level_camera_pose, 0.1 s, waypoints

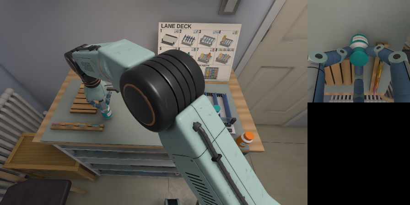R -222 553 382, 0 100 0, -52 0 -85, 28, tips 0 -21 146, 19 11 146, -20 11 146. Base. Head 3 54. Camera 1512, 0 81 59, 100 0 0
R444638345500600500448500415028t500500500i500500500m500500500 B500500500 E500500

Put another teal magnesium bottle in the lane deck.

R468620347500600500429500430013t500510495i485492493m515492493 E498500
